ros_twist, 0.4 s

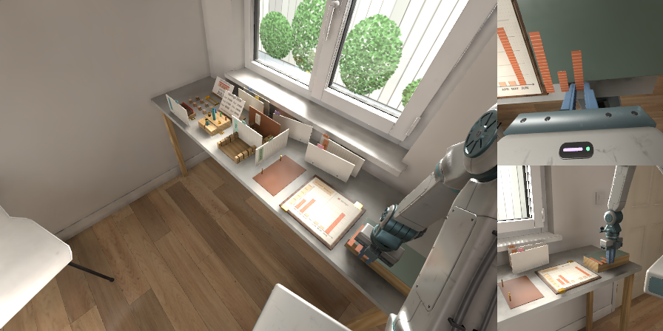R 409 22 818, 0 0 -100, -27 -96 0, 15. Base. Camera -10 192 1540, 57 36 -74, 53 -85 0

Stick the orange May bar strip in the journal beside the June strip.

twist: {linear: {x: 0.001, y: 0.000, z: 0.007}, angular: {x: 0.00, y: 0.00, z: 0.00}}
gripper: {position: 0.012}
cmd_vel: {linear: {x: 0.000, y: 0.000}, angular: {z: 0.000}}
